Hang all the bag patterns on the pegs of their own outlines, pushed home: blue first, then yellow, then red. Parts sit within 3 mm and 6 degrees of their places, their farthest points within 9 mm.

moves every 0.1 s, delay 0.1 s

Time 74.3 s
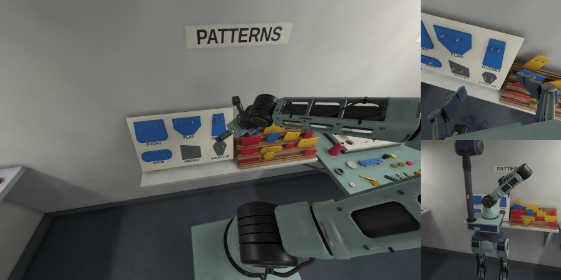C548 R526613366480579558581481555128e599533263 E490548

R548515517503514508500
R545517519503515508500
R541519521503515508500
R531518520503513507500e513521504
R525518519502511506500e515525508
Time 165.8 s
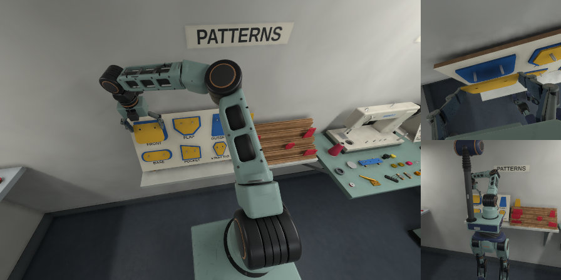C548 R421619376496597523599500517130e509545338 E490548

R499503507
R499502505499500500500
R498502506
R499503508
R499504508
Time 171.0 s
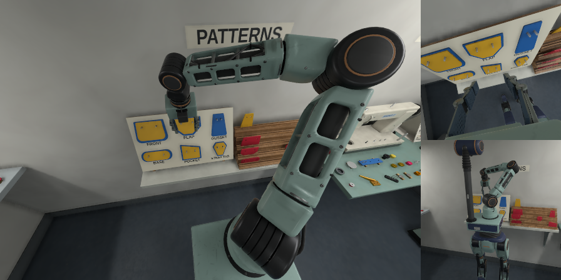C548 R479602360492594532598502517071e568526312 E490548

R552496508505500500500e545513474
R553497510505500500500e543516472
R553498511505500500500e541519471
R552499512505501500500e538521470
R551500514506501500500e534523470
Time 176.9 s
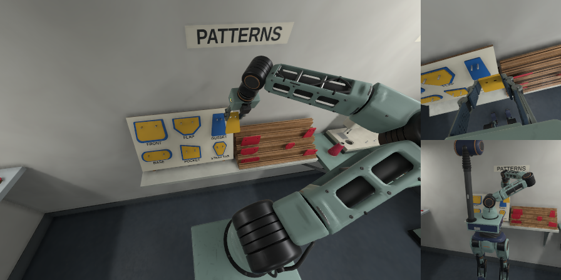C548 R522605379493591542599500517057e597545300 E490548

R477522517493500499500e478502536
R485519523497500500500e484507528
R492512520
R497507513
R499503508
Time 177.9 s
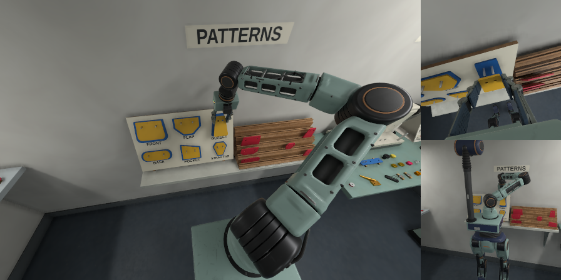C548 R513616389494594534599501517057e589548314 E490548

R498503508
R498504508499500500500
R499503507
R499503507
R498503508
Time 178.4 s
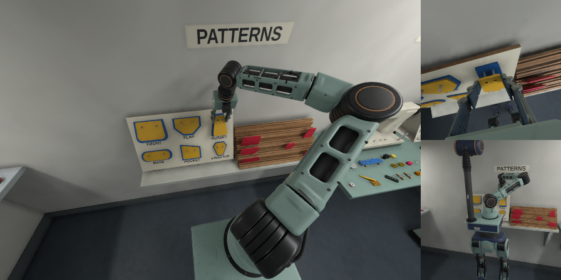C548 R512617393494594532599501517057e587549318 E490548

R499503507
R499502505
R499501503e500504503
hold
R500500501
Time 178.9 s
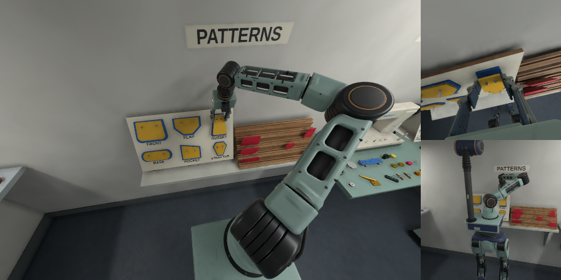C548 R511618396494594532599501517057e586550319 E490548

hold
R500500500500500500510
R500500500500500500509
hold
hold
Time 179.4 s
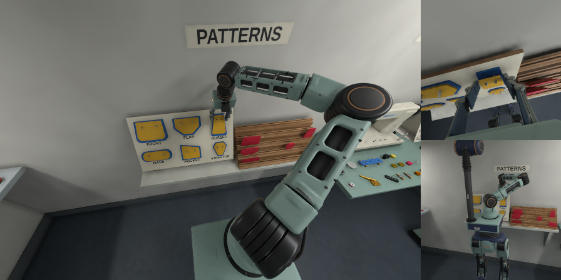C548 R511618396494594533599501517067e586550319 E490548

R500500499
R502498492
R503495485
R503495487
R501498494
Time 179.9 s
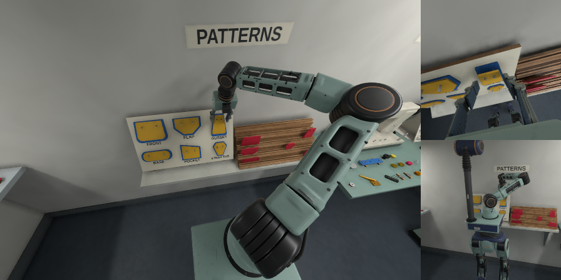C548 R512617391494594533599501517066e588548316 E490548

hold
hold
R500500500500500500471
R500500500
hold
hold
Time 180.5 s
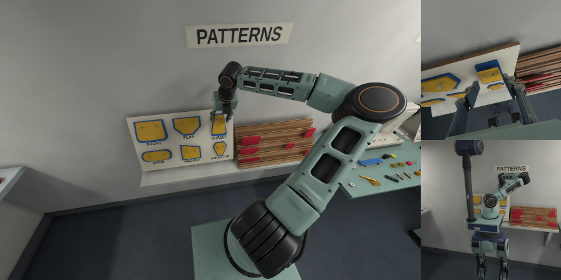C548 R512617391494594533599501517055e588548316 E490548

hold
hold
R500500501
R499503506
R498506511
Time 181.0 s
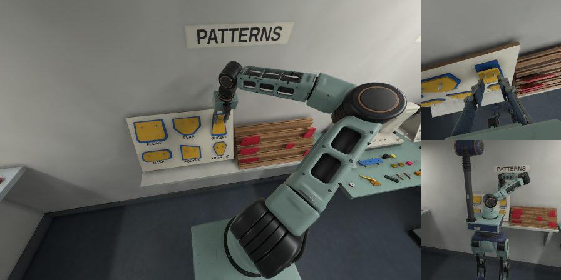C548 R512617392494594533599501517037e587548317 E490548

R497507514e494508512
R497506514
R498505510
R499503508
hold
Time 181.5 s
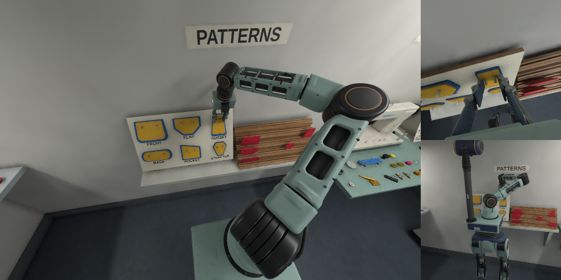C548 R511619396494595532599501517037e585551321 E490548

hold
R498504509
R498504510
hold
R498504511
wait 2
R499502504502500501540
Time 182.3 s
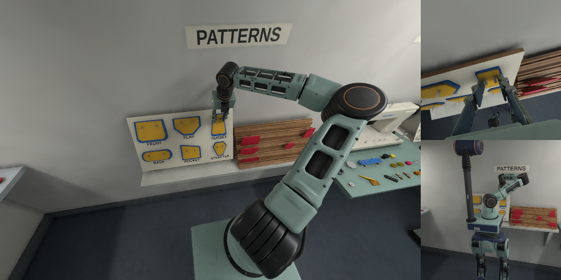C548 R511619397494595531599501517038e585551322 E490548

R501498496502500501540
R505492483502500500540e512494484
R511487468502500500540e518492474
R522486460504500501535e527492459
R532489459506500501500e534497447
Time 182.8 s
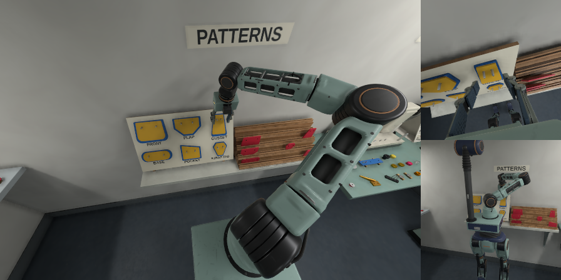C548 R515615386494594534599501517081e593547308 E490548

R540494464507500501500e537507441
R545498469507500501500e536516437
R549502474506500501500e533523436
R550505478506499501500e527529436
R551508482505500501500e522533437
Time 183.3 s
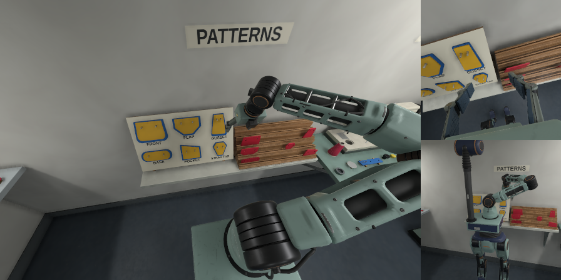C548 R538613369491588547599501517095e611557274 E490548

R553510484505500501500e515536439
R553511487505500501500e508536443
R553512489504500500500e504536447
R552512490504501500500e499535454
R552513491504501500500e495532460
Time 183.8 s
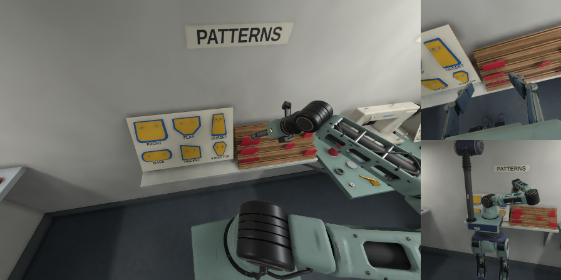C548 R567619361489582556598501518095e616578243 E490548

R553514493504500500500e493530465
R553515494503500500500e493529473
R553516495503501500500e493529479
R553517496503501500500
R553517497503500500500
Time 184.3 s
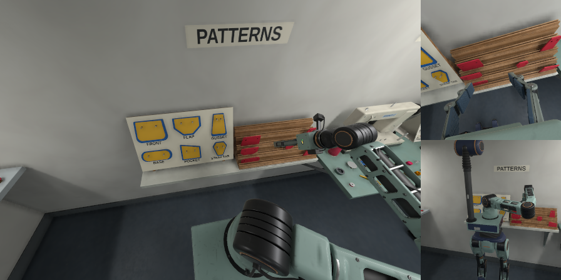C548 R597627358489578562599501517095e612593228 E490548

R552518498503500500500e495523493
R552519500503501500500e497523500
R551520501503501500500e499518505
R551521503e501517509
R550523504502500500500e502513511
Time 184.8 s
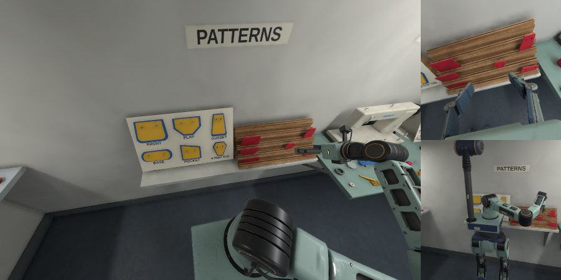C548 R626638357487574566598501517095e611606229 E490548

R548524506502500500500e504502512
R548525508502501499500
R547528512502501499500
R541531516502501500500e508504530
R536534522e507503534
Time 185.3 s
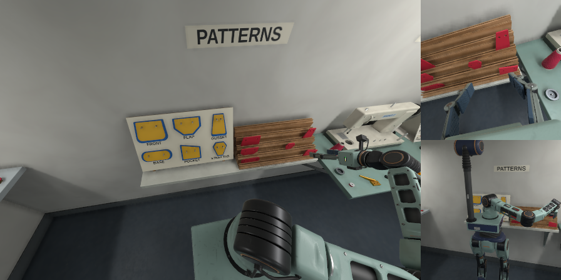C548 R651653362486571569598502518095e614609241 E490548

R529535526501501499500
R518533527e503507535
R508528525e502503528
R502518518
R500510512
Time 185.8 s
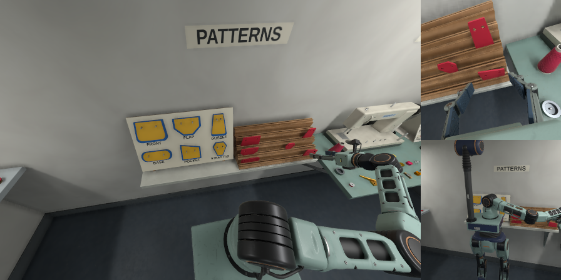C548 R662670374486571569598501518095e616612258 E490548

R499505507
R499503505
hold
hold
R500500500
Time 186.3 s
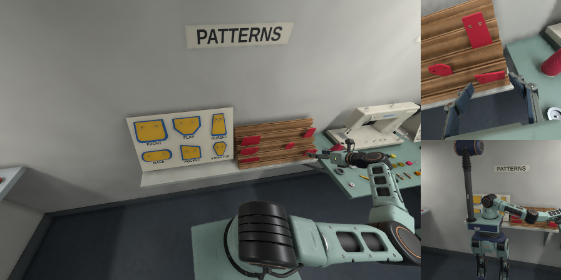C548 R662672377487571569599501517095e616613260 E490548

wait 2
R500503503
R500507506500501499500
R499511510
R498511511
R498510509
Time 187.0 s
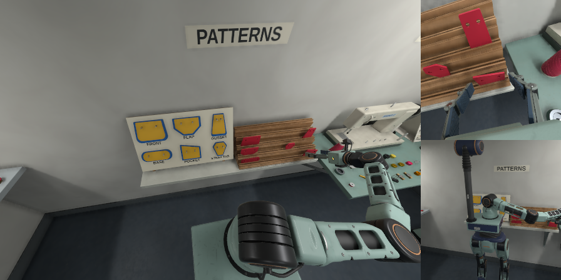C548 R662675380489571570599500516095e615614264 E490548

R499508507
R499504504e502496506
R500502502e503493504
R501500501500500500500
hold
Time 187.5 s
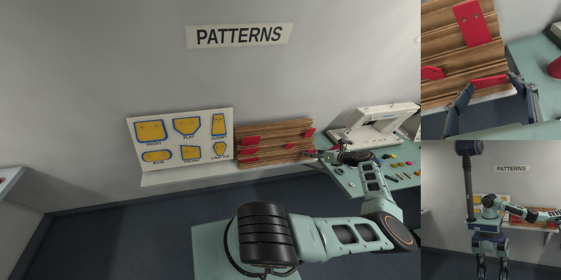C548 R662679383489571569599500516095e615613267 E490548

hold
R500499500500500500475
hold
R500500500
hold
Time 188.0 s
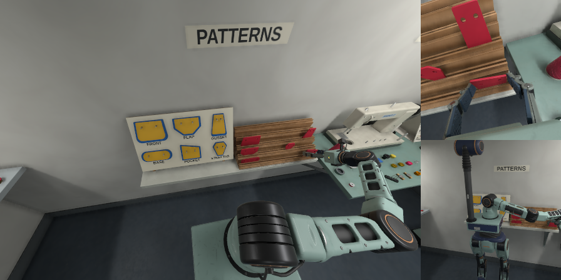C548 R662678383488571569599500516083e615613267 E490548

hold
hold
hold
hold
R499493500
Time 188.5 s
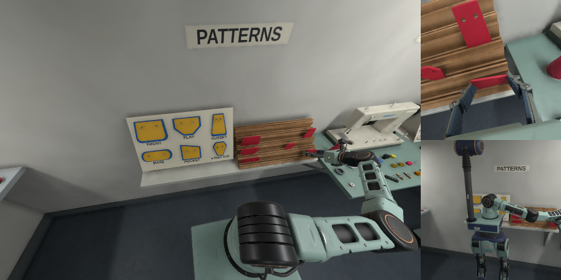C548 R662678383488571569599500516082e615613267 E490548

R499484500
R497473499
R492465498499500500500
R481459497498500500500e505474482
R469459496496499500500e503470479
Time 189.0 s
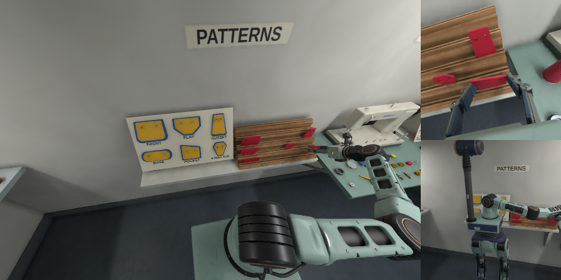C548 R657663382489572568599500516082e618603261 E490548

R460464494495499499500e502465478
R454471492493499499500e501461482
R450478492493499500500e499464486
R449482493494499500500e498466492
R447484492494499500500e496465492
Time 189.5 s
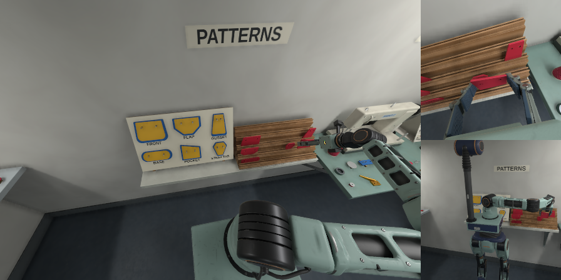C548 R632648378491579560599499516082e618583251 E490548

R446487492494500500500e495466495
R446489492495500500500e495470499
R446490493495499500500e494469502
R446492493496499500500e493470506
R445493493496499500500e493472508
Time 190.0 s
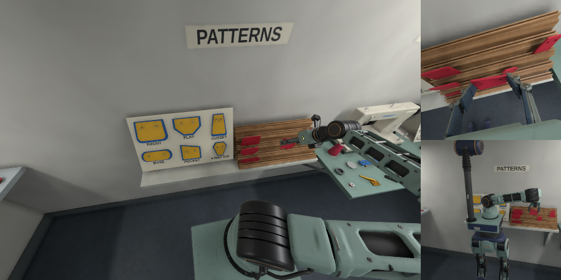C548 R603642374492585553599499516082e614564251 E490548

R445494492496499500500e492473511
R446495492496500500500e492475514
R446496493497500500500e492478516
R445496492497499500500e490476520
R446497492497499500500e489477523
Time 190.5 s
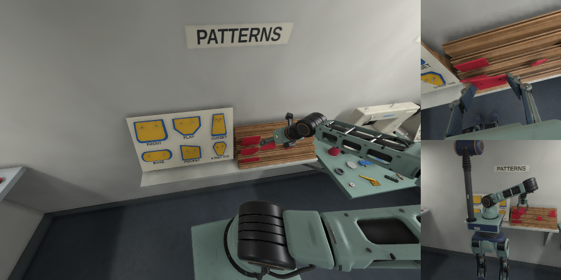C548 R573639370493588547599499517082e609550259 E490548

R445498492497500500500e489479526
R445499491497500500500e488482529
R446499491497500500500e487483531
R447500491497500501500e485485534
R446502490497500501500e483486537
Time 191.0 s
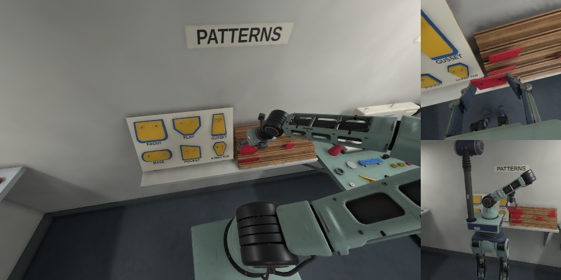C548 R543638365493590542599500517082e601539276 E490548

R446502489498499500500e480488540
R447503489498499500500e477490542
R447504488498500500500e474491544
R447506488498500500500e470494545
R446507488498500501500e465496546
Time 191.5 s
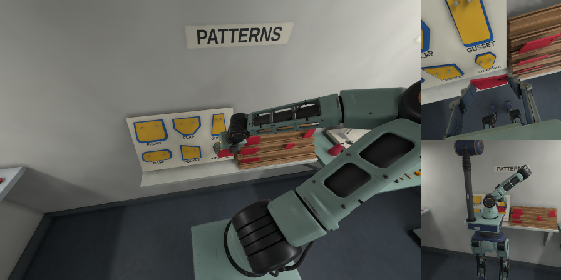C548 R513641358494592539599499517082e587533300 E490548

R447508488498500501500e462499546
R447510490498499500500e458503546
R447512493498499500500e455508545
R449516499e455514544
R454519507e458519540
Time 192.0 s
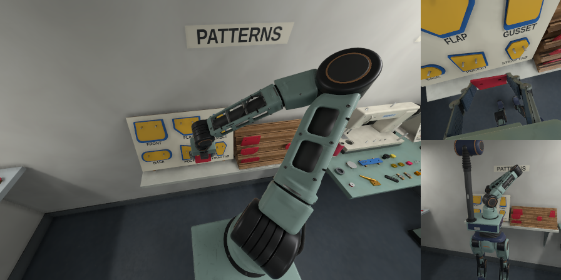C548 R484647354494593535599499517082e563535326 E490548

R465519515
R477516520
R489511519
R496507513500500501500
R498503507
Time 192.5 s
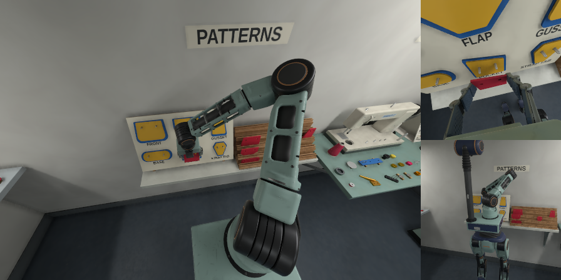C548 R473655363494594535599500517082e552544336 E490548

R499501504
R500500503
R500500501
hold
hold
R500502504498500500500
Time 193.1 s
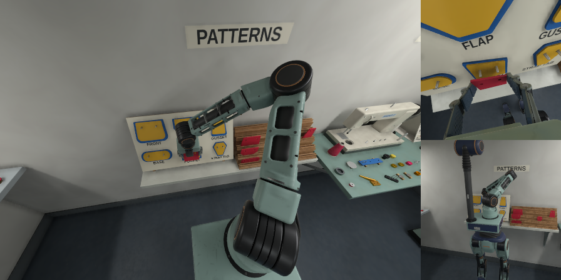C548 R472656364494593535598500517082e552544336 E490548

R499503509496500500500
R499504509
R499503507
R499503507
R499504508e499507504
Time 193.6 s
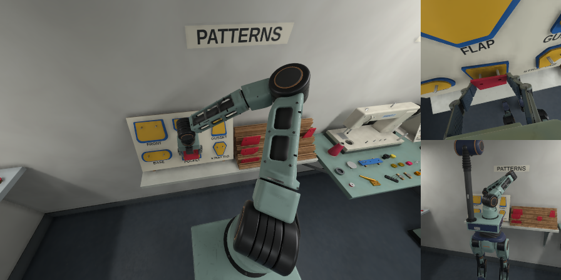C548 R472657368494595532598501517082e552547338 E490548

R498503507e499507504
R499502506
hold
hold
hold
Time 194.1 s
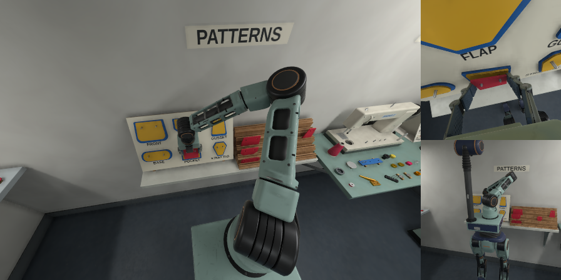C548 R471658370493595532598501517082e552549339 E490548

R500500501500501500510
R500500501500501500508
R500500500
hold
R501497495
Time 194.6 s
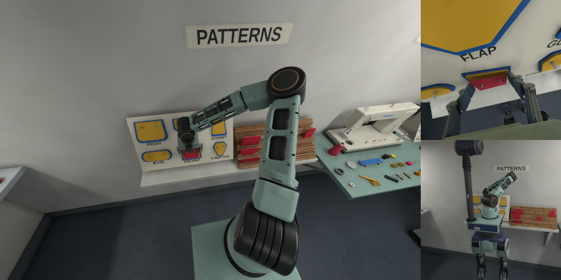C548 R471658370494595532599501517090e552549339 E490548

R502493488
R503492486
R502496491
hold
R500500499
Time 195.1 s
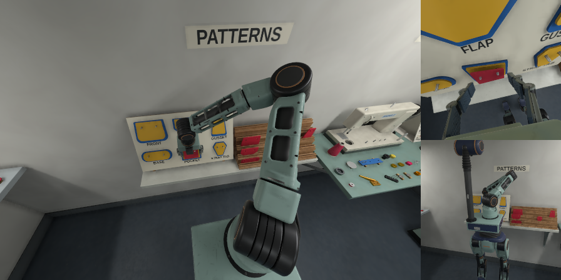C548 R472656366494595532599501517090e553545337 E490548

R500499499500500499473
hold
hold
R500501501
hold
